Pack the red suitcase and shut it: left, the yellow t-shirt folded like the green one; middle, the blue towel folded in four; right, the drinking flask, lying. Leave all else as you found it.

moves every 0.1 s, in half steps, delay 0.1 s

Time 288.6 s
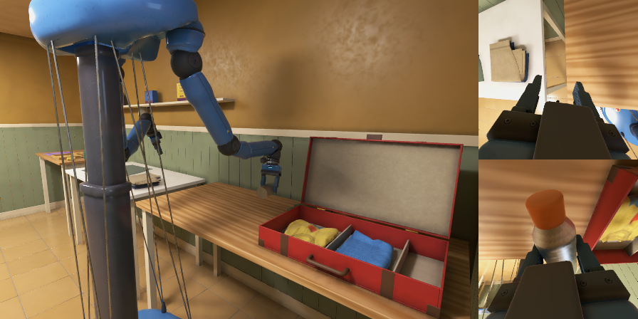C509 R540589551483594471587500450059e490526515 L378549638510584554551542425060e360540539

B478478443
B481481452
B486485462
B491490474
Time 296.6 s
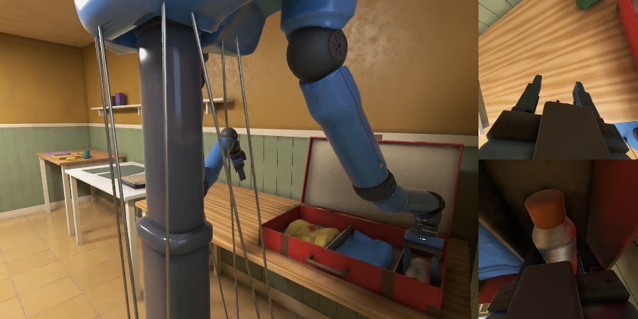C509 R640620429478594475575500434059e587539407 L502566549522584550532542415060e461558456

R498498501
hold
hold
hold
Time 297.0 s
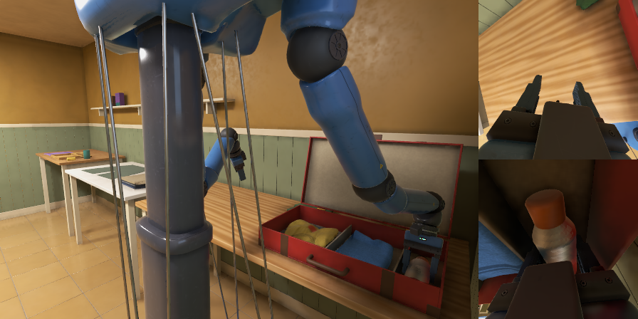C509 R640620429478594475575500434059e586540407 L502566549522584550532542415060e461558456

hold
R500500500500500500510
R500500500498500501508
hold
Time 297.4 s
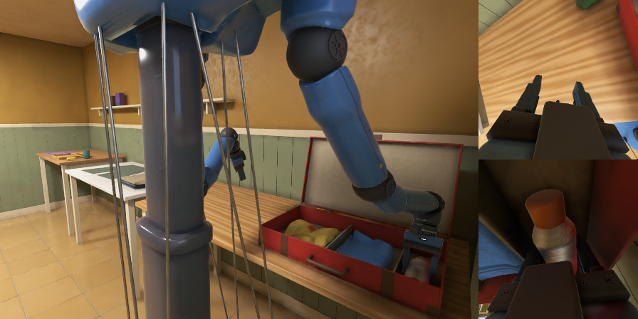C509 R640620429478594475575500434059e586539407 L502566549522584550532542415060e461558456

hold
hold
hold
hold
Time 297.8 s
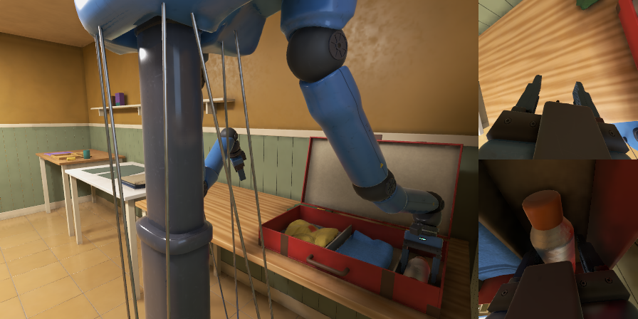C509 R640620429478594474575500434067e587539407 L502566549522584550532542415060e461558456

hold
R500496500 L500496500
R500486500e499488498 L500486500e500486500
R500470500e499470498 L500470500e500468500
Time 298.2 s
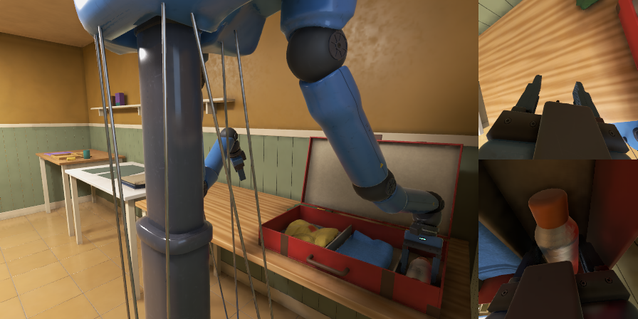C509 R640620429478594474575500434067e587539407 L502566549522584550532542415060e461558457

R500456500e497462499 L500456500e501460502
R497450499e497464497 L499450498e502460504
R498452501e497464497 L499452498e502460504
R500460500e499462498 L500458500e500460500
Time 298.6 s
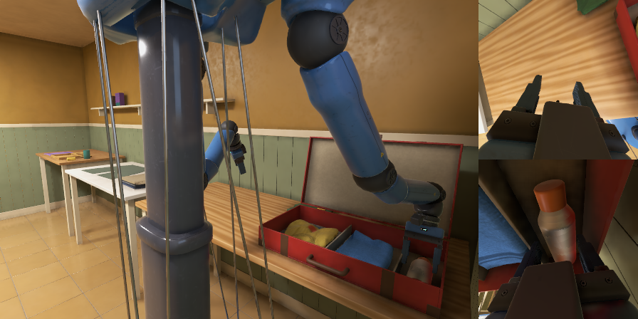C509 R640611429478594474575500434067e586532407 L502557549522584550532542415060e461550457

R500464500e502460499 L500464500e499460498
R500472500e504458500 L500472500e497460493
Re505470502 Le497474493
R500498500
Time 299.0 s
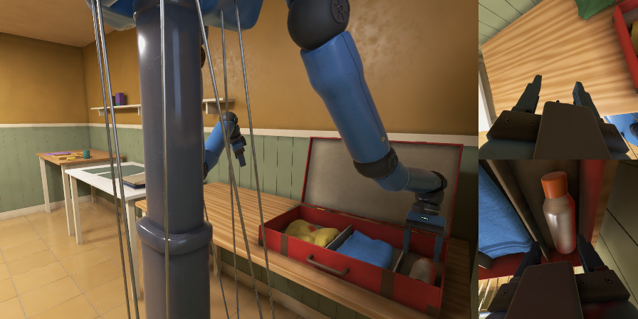C509 R640603429478594474575500434067e587521407 L502549549523584550532542415060e461540456

hold
hold
hold
R498484505506496498500
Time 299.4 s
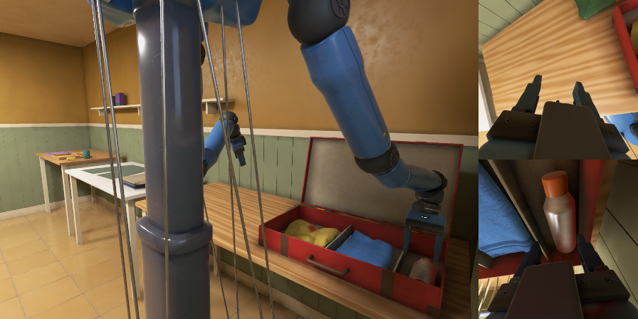C509 R640603429478594474575500434067e587522407 L502549548522584550532542415060e461540456

R494466511511490495500
R488450518516482491500
R483440526521476489490
R482438529521474487500
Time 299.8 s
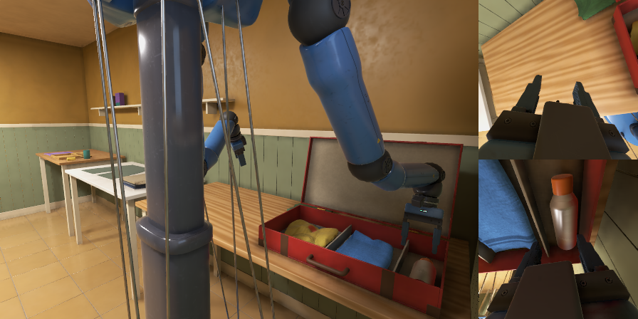C509 R638594432485597482581502442067e577529402 L502549549522584550532542415060e461540456

R484442530517474489500
R484448530513470488500
R484450530510468487500
R485452532508468488500
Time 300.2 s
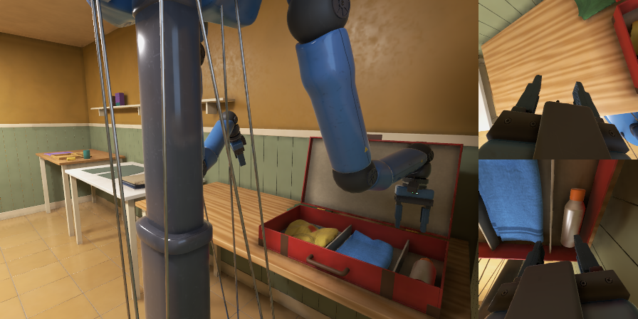C509 R634582439497600492592499461057e569533400 L502549548522584550532542415060e461540456

R485452532508468488500
R485452532508468488500
R486452534508468488500
R486454534508468488500
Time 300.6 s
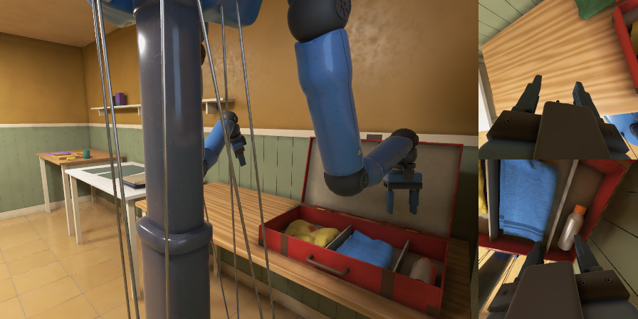C509 R631571446508600499599492485057e565534400 L502549548522584550532542415060e461540456

R486456536507468486500
R486458536507470486500
R485460536508470488500
R485462538508468488500
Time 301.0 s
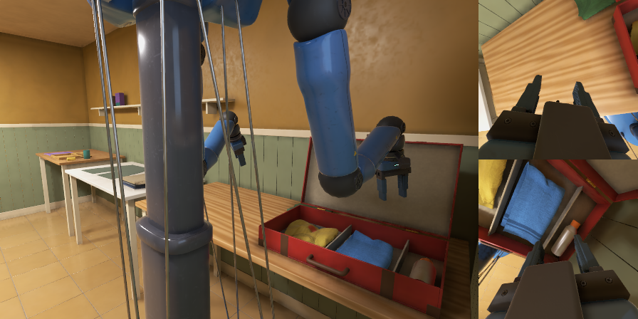C509 R628562453517598507598483506057e563535401 L502549549522584550532542415060e461540456

R486464540508468488500
R486466540508468488500
R486468540507468486500
R484472541507468486500
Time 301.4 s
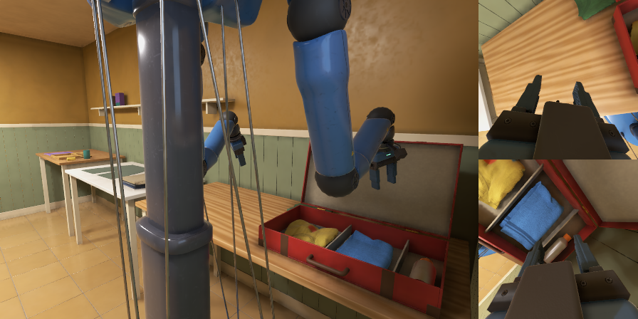C509 R625554462523596518592472528057e561535402 L502549548522584550532542415060e461540456

R484474541508470488500
R488480533507476491500
R493486525506482493500
R496494512503490497500
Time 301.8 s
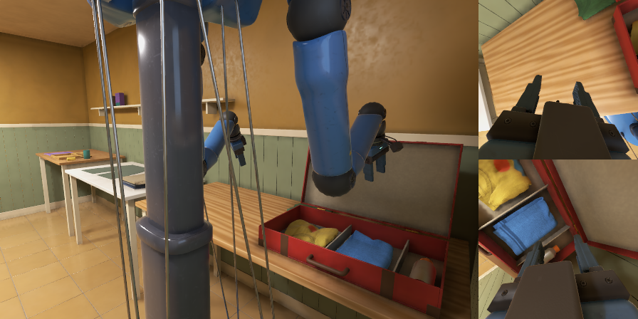C509 R622549471527592528580462546057e560535403 L502549549522584550532542415060e461540456

hold
hold
hold
hold
R501482508499498498500
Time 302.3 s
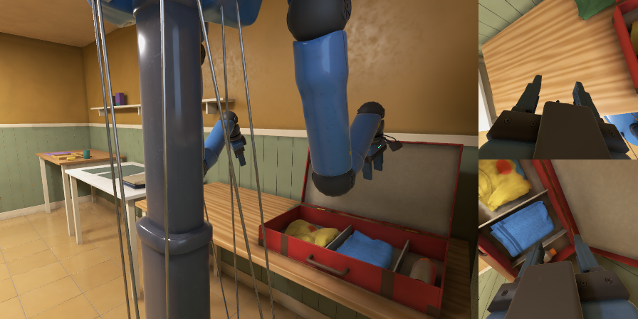C509 R622548472527591531578460549057e560535403 L502549548522584550532542415060e461540456

R501460519499494498500
R505440533498492496500
R510428541498490494500
R514426546498488494500
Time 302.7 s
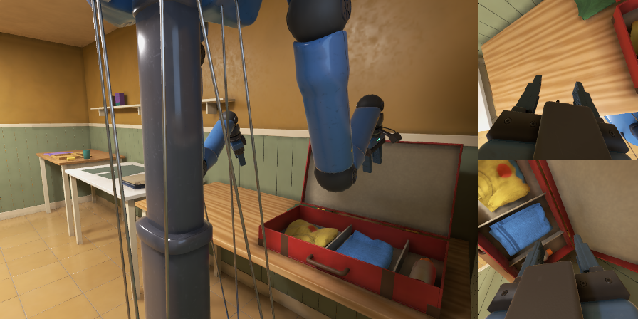C509 R622540476528591531575459552057e563532409 L502549548522584550532542415060e461540456

R518430549498486494500
R520434550498486494500
R523440551498488494500
R526446552498490494500
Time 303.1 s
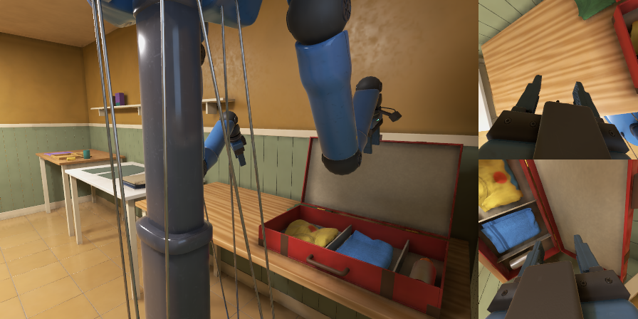C509 R627523489528590532567457561057e573521424 L502549549522584550532542415060e461540456

R528452553497490497500
R533458556496492500500
R537462558496496502500
R543466563494498502500
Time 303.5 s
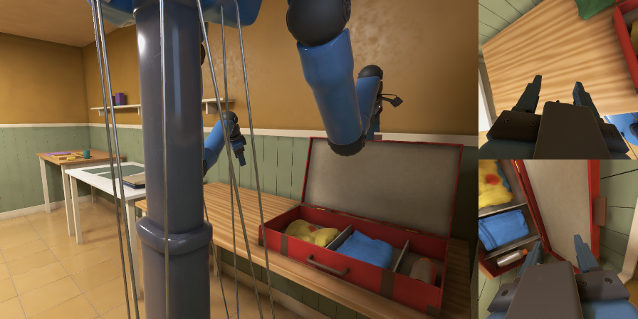C509 R633514499528591531562458566057e579512433 L502549548522584550532542415060e461540456

R545472562494498502500
R537480550497498503500
R528486536
R516492517
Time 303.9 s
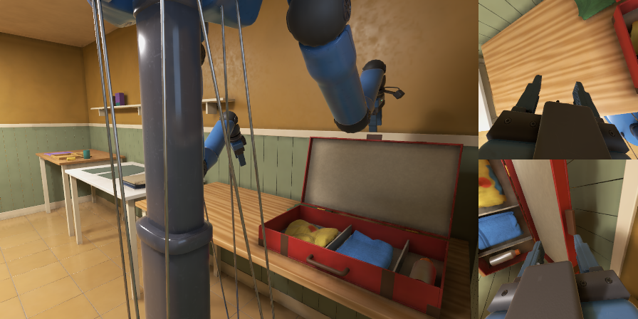C509 R642508513525593528562463569057e586496442 L502549549522584550532542415060e461540456

hold
R499500498
hold
hold
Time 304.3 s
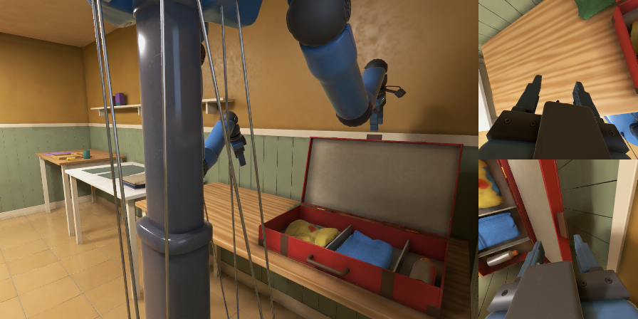C509 R644507515525593528562462569057e587493444 L502549548522584550532542415060e461540456

R500506506
R503514514499498498500
R504520520
R505524522
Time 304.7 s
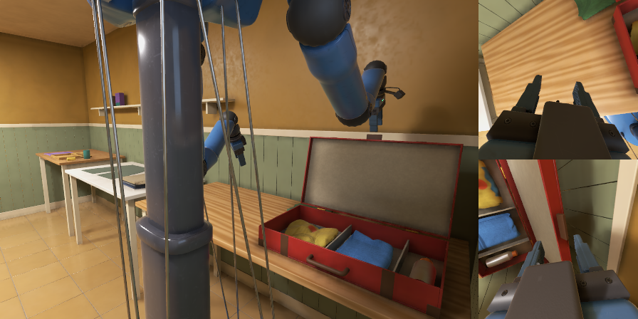C509 R644508516525593528561462569057e587492444 L502549549522584550532542415060e461540456

R506528521
R508530519500500500500
R509530516
R509532516
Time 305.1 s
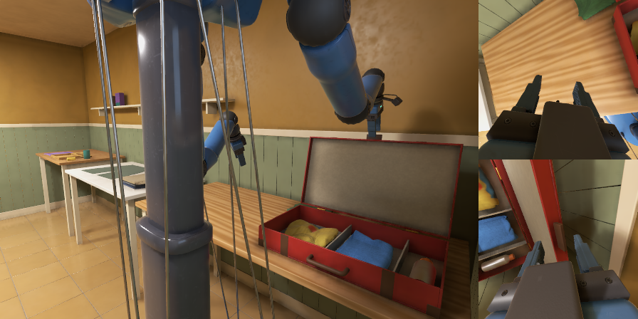C509 R646515521525593528561462570057e587491445 L502549549522584550532542415060e461540456

R508534514
R509534511
R508534510
R509532507
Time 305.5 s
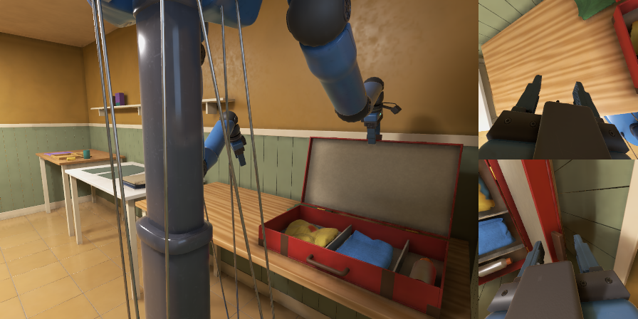C509 R648522524525593528561463570057e587489446 L502549549522584550532542415060e461540456

R509528505
R505520502
R502510499
hold
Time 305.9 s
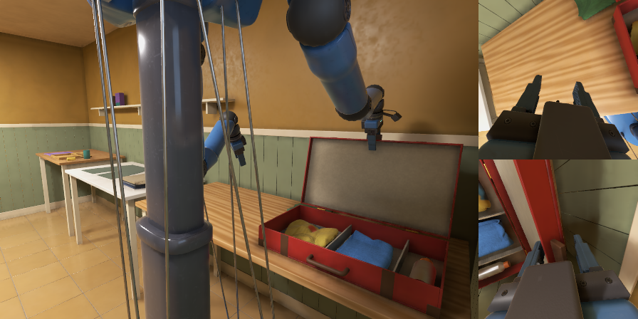C509 R649529526525593528561462570057e588488446 L502549549522584550532542415060e461540456

hold
hold
R499498498500500500485
R496496495
R493496492
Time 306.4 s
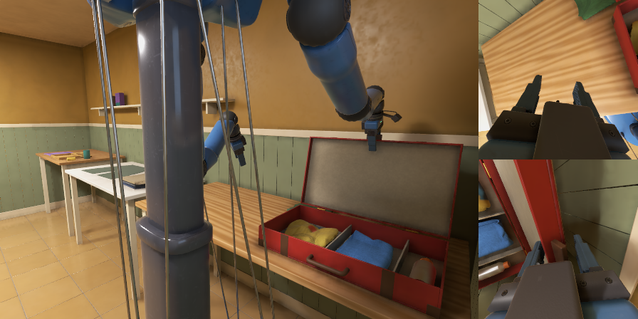C509 R649529525525593528561462570057e587489446 L502549549522584550532542415060e461540456

R493496492
R493496492502500499500
R493496492
R491496489
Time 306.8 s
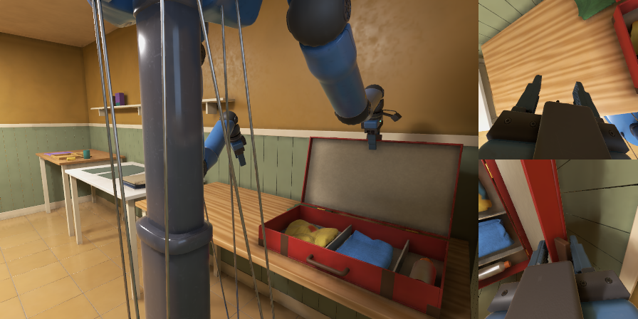C509 R648528524525592529561462569042e586492445 L502549549522584550532542415060e461540456

R488496487 L497498499
R488496487501500497500
R489496489
R489496489
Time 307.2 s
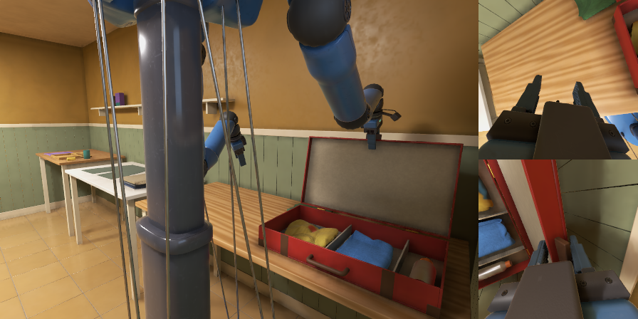C509 R647528522526592529561461569042e585496443 L502549549522584550532542415060e461540457

R491496489
R491496489502500499500
R491496489
R488496487
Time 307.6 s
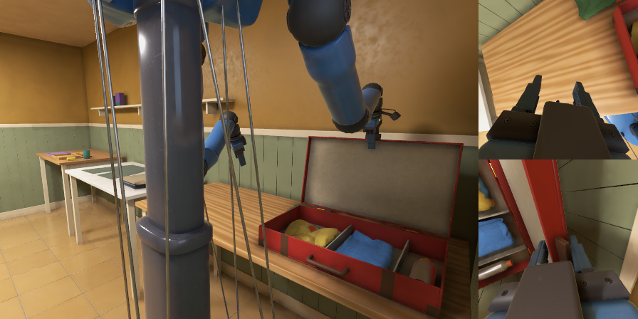C509 R645527521527592530560460569042e584498442 L502549549522584550532542415060e461540457

R488496487502500499500
R489498489
R491498489
R491498489501500497500
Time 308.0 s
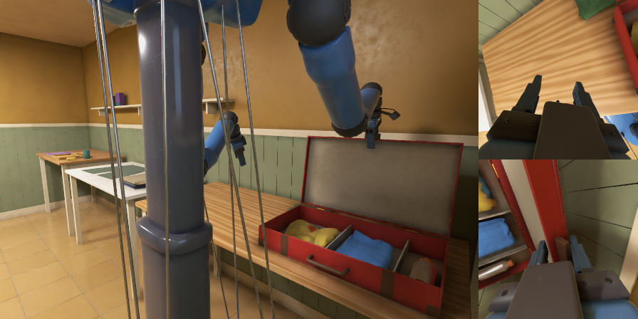C509 R643526519527591531560459569042e583501440 L502549549522584550532542415060e461540457

R491498489
R489498489
R488498487
R488498487
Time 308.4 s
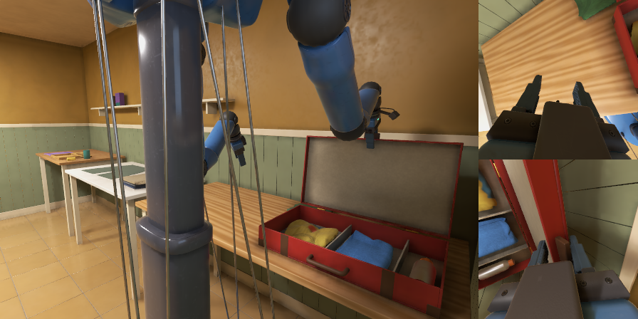C509 R642526517528591531560458568042e582503439 L502549549522584550532542415060e461540457

R489498489502500499500
R491498489
R491498489
R492500490
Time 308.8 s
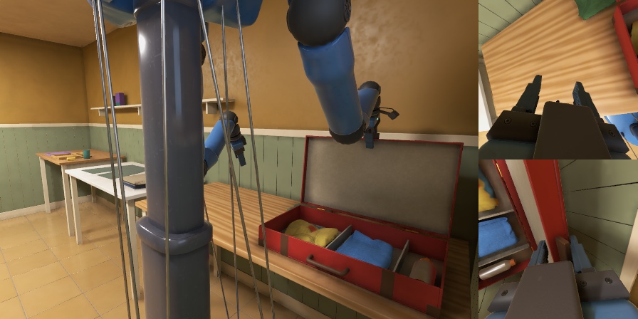C509 R640525515528590532560457568042e581506438 L502549549522584550532542415060e461540457

R495500493
hold
hold
R489500489500500500500
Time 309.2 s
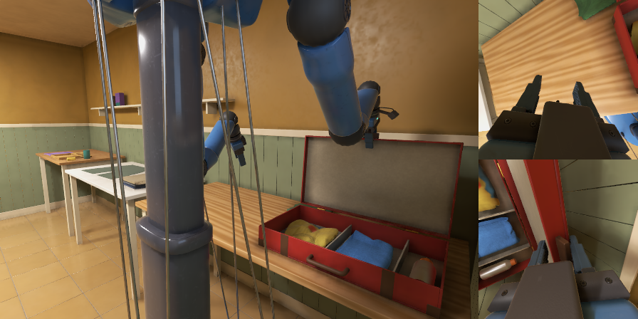C509 R640525514528590532560457568042e580507437 L502549549522584550532542415060e461540457

R480500478501500497500
R471500466
R465502460502500499500
R463504457502500499500
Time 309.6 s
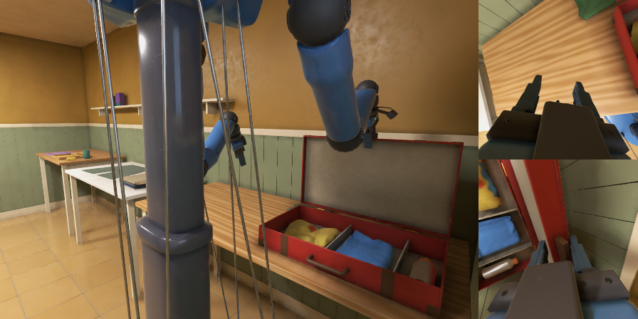C509 R636525510530589534559455567042e578511434 L502549549522584550532542415060e461540457

R463506457501500497500
R463508457501500497500
R463510457502500499500
R464512459502500499500
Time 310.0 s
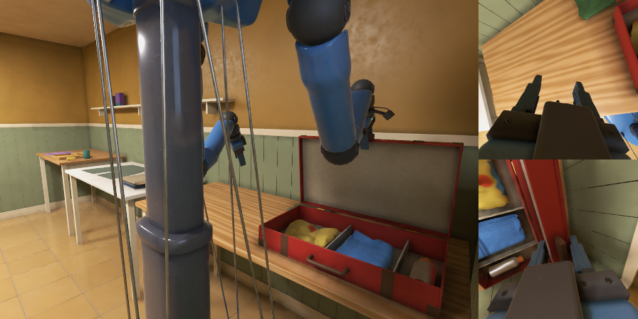C509 R627525500532587537557451566042e571521426 L502549549522584550532542415060e461540457

R464514459501500497500
R464516459501500497500
R464516459502500499500
R466518460504500498500
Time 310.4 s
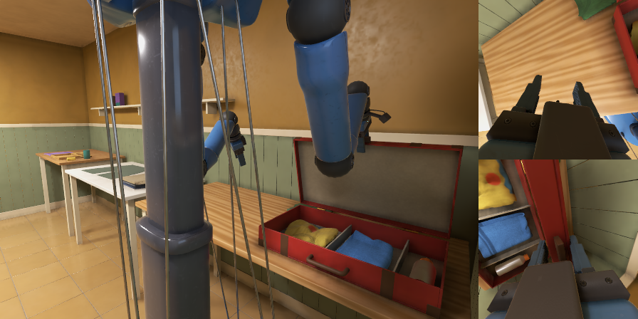C509 R620527492534586539556448564042e566527420 L502549549522584550532542415060e461540457

R467520462503500497500
R467522462503500497500
R467522462503500497500
R467524462503500497500
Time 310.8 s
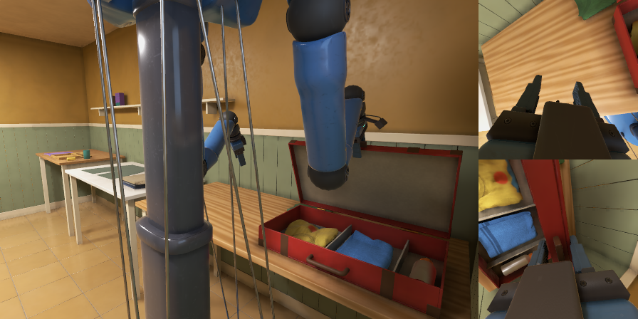C509 R613530484537583542555444562042e559533410 L502549549522584550532542415060e461540457

R468526463503500497500
R468528463505500496500
R470528464507500495500
R470530464507500495500
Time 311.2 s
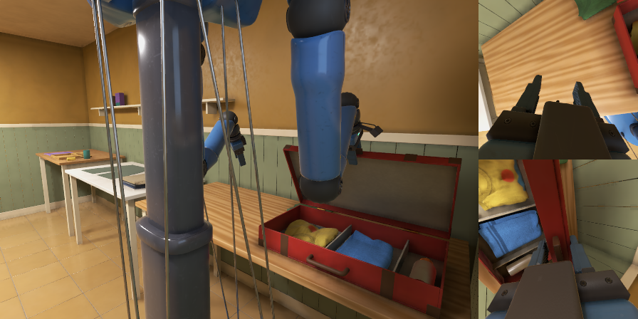C509 R606535476540580545553440560042e550538399 L502549549522584550532542415060e461540457

R471532466505500496500
R472534468507500495500
R475536469506500493500
R475538469506500493500
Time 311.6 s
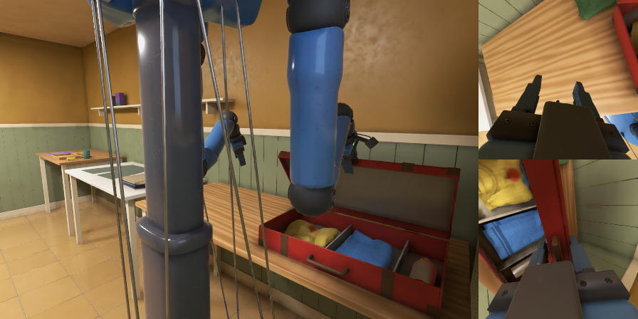C509 R600542469543575549550434556042e541540384 L502549549522584550532542415060e461540457

R475538471507500495500
R475540471505500496500
R476542473505500496500
R476542473505500496500
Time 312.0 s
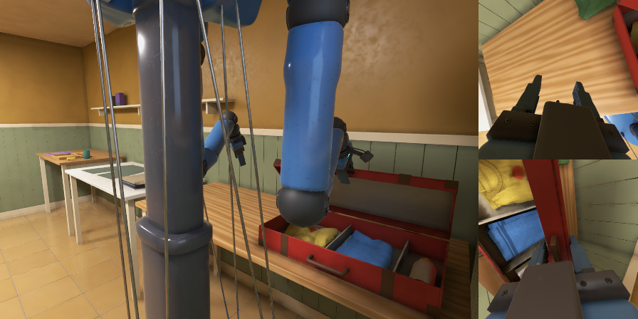C509 R594549463547570553547429553042e532540369 L502549549522584550532542415060e461540457

R478542472506500493500
R479544474506500493500
R479546474505500496500
R479544476503500497500
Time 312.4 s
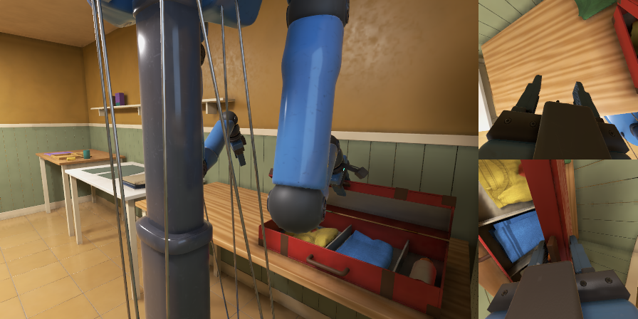C509 R589558457550565557543424549042e526536355 L502549549522584550532542415060e461540457

R480544478503500497500
R484536481504500498500
R488526487502500499500
R493512494
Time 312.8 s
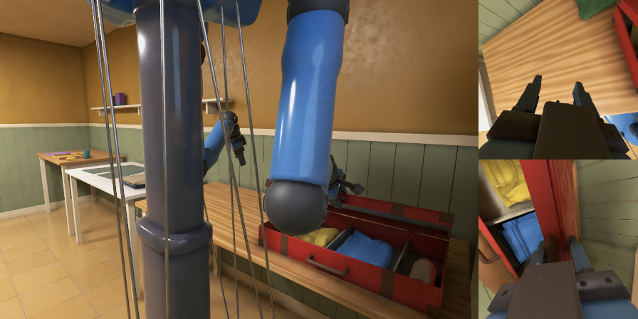C509 R586566453552563558541422547042e524532346 L502549549522584550532542415060e461540457

hold
hold
R496508495500498500503
R493516492502498499500
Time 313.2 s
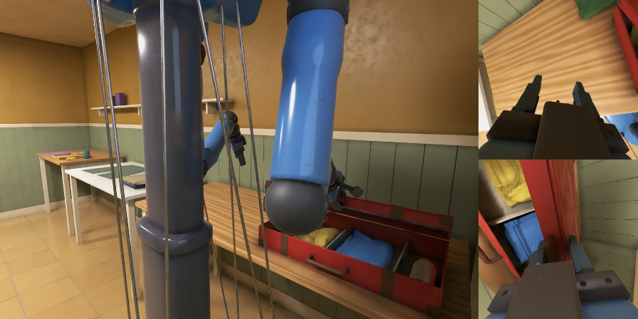C509 R585568452551562559541422547042e523532344 L502549549522584550532542415060e461540457

R491524489501500497500
R488530486501500497500
R484534483502500499500
R485532484504500498500
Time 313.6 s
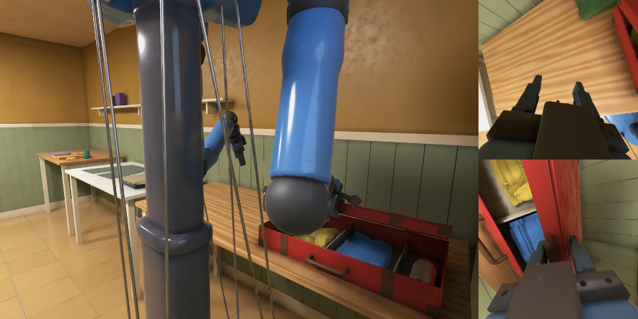C509 R583573450552561560540421546045e523530341 L502549549522584550532542415060e461540457

R487532484
R486534482501500497500
R485534484503500497500
R486534486
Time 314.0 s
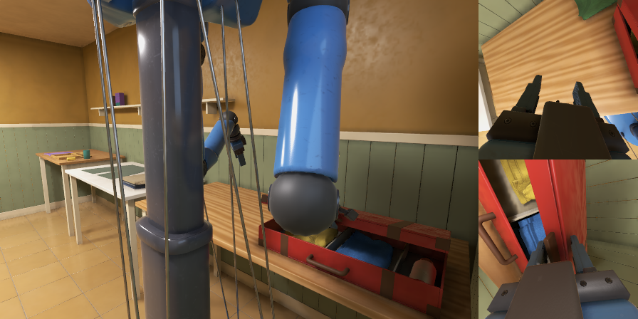C509 R580580446554558561538419544045e524528337 L502549549522584550532542415060e461540457

R488534487502500499500
R491534489503500497500
R492536490503500497500
R493536494
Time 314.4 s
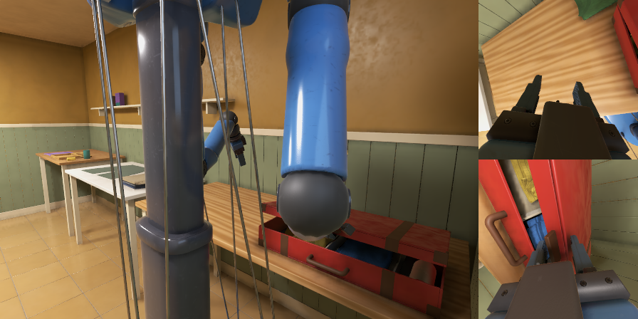C509 R577589443555555562537417542045e528527334 L502549549522584550532542415060e461540457

R496530495502500499500
R497522497
hold
hold
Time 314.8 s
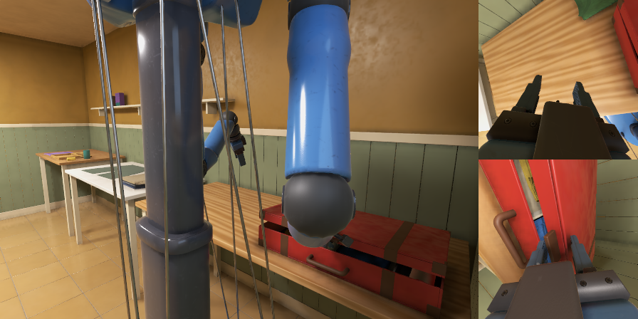C509 R577594443555555563536416541045e529528335 L502549549522584550532542415060e461540457

R500500500
hold
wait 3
R502502499
hold
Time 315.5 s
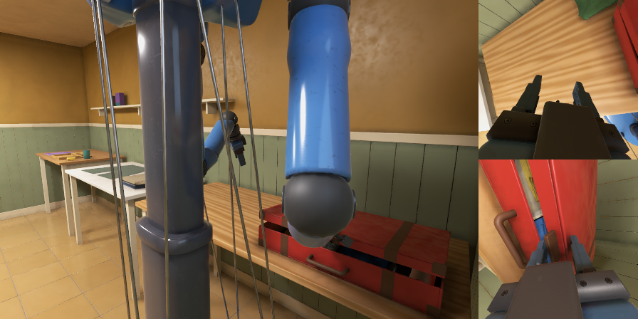C509 R577594443555555563536416541045e529528335 L502549549522584550532542415060e461540457

hold
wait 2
R500504500
R500506500502500499500
R498508501
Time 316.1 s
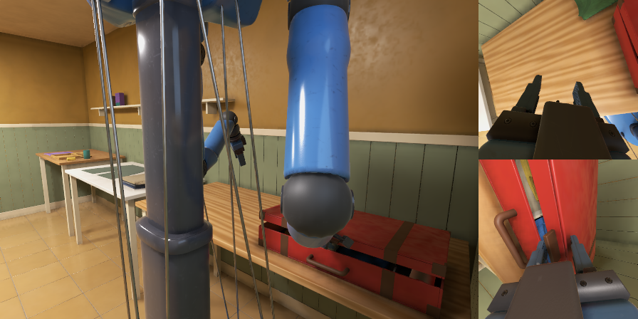C509 R577595442555554563536416541045e528528335 L502549549522584550532542415060e461540457

R498510501
R500512500499500498500
R500512500
R498510501502500499500
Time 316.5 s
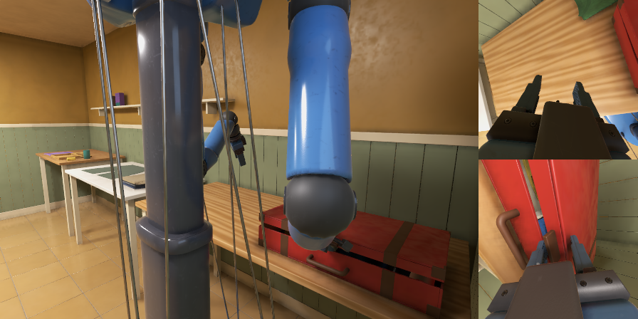C509 R577597442556553563535415540045e529529336 L502549549522584550532542415060e461540457

R498510501
R500512500
R500510500
R500510500500500500500
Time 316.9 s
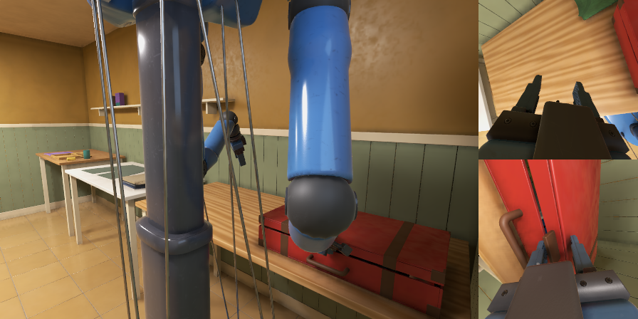C509 R576600442556553564535415539045e530529337 L502549549522584550532542415060e461540457

R498512501
R498512501
R499512498502500499500
R499516498
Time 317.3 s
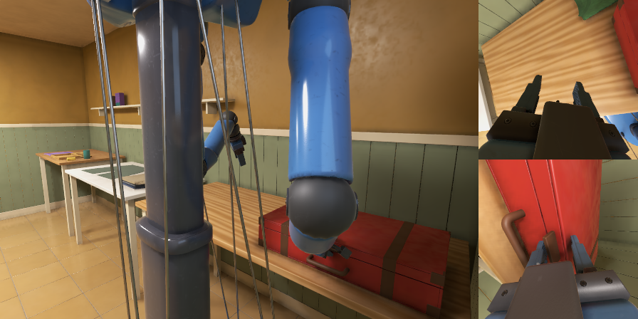C509 R576601443557551565534414538046e531529337 L502549548523584550532542415060e461540457

R501500502500500500500
R500500500
hold
hold
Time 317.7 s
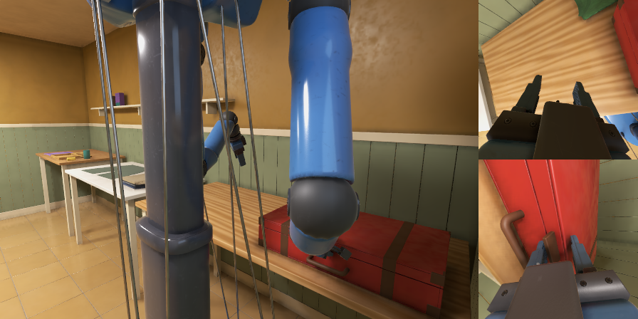C509 R576601443557550565533413537045e531530337 L502549549522584550532542415060e461540456

hold
R499502498498500501500
hold
hold
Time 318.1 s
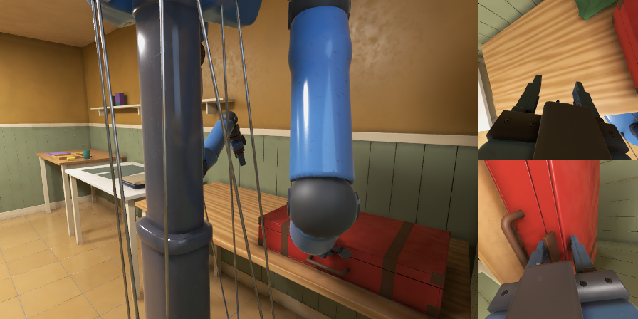C509 R576601443557550565533414538045e531530337 L502549549522584550532542415060e461540457

R499506498498500501500
R499508498
R499512498
R499514498
R499516498
